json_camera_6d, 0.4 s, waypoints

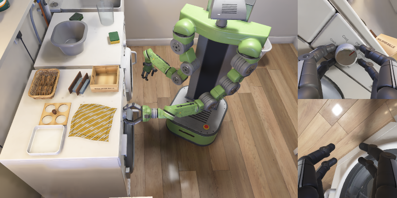R -7 -197 2033, -3 59 80, -62 62 -48, 50, tips 18 -33 146, 18 33 147, -18 33 147, -18 -33 146. L -134 86 1364, -100 2 -3, -2 -99 -13, 50, tips 18 33 146, 18 -33 147, -18 -34 146, -18 33 147. Base. Camera 1914, 0 -61 -79
{"right": {"position": [-0.007, -0.197, 2.033], "rotation": [0.788, 0.508, -0.348, -0.615, 0.625, -0.481], "gripper": 0.050, "thumb": [0.018, -0.033, 0.146], "index": [0.018, 0.033, 0.147], "middle": [-0.018, 0.033, 0.147], "ring": [-0.018, -0.033, 0.146]}, "left": {"position": [-0.134, 0.086, 1.364], "rotation": [0.028, 0.129, -0.991, -0.019, -0.991, -0.130], "gripper": 0.050, "thumb": [0.018, 0.033, 0.146], "index": [0.018, -0.033, 0.147], "middle": [-0.018, -0.034, 0.146], "ring": [-0.018, 0.033, 0.147]}, "base": [0.000, 0.000, 0.000]}

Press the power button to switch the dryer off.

{"right": {"position": [-0.007, -0.197, 2.033], "rotation": [0.788, 0.507, -0.349, -0.615, 0.624, -0.481], "gripper": 0.051, "thumb": [0.018, -0.034, 0.146], "index": [0.018, 0.033, 0.147], "middle": [-0.018, 0.033, 0.147], "ring": [-0.018, -0.034, 0.147]}, "left": {"position": [-0.092, 0.069, 1.381], "rotation": [-0.031, 0.041, -0.999, -0.005, -0.999, -0.041], "gripper": 0.062, "thumb": [0.018, 0.039, 0.146], "index": [0.018, -0.039, 0.147], "middle": [-0.018, -0.039, 0.146], "ring": [-0.018, 0.039, 0.147]}, "base": [0.000, 0.000, 0.000]}
